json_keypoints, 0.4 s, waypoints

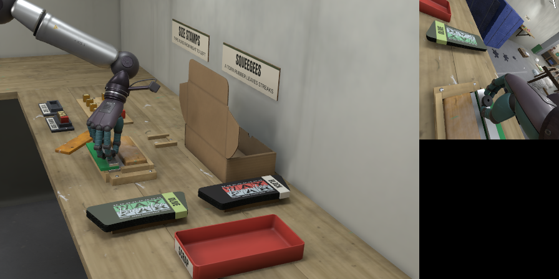R 615 -68 65, 0 0 -100, -47 -88 0, 27, tips 17 24 124, 24 66 126, 6 67 125, -10 43 56, -22 42 51. Base. Camera 676 -1388 631, 14 92 -37, 99 -14 4
{"arm": {"points": [614.7, -68.5, 184.5, 625.6, -47.6, 64.6, 603.4, -89.0, 64.5], "thumb": [16.7, 24.4, 124.5], "index": [24.0, 66.2, 125.5], "middle": [6.5, 66.6, 125.0], "ring": [-10.0, 43.2, 55.9], "little": [-21.8, 41.6, 51.0]}, "base": [0.0, 0.0, 0.000]}

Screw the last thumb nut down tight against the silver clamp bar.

{"arm": {"points": [614.3, -67.5, 185.2, 600.2, -47.1, 65.2, 627.1, -88.1, 65.1], "thumb": [15.7, 24.0, 124.4], "index": [24.1, 68.6, 125.6], "middle": [6.5, 67.3, 125.0], "ring": [-10.0, 40.2, 61.9], "little": [-20.8, 39.6, 56.0]}, "base": [-0.1, 0.0, 0.000]}
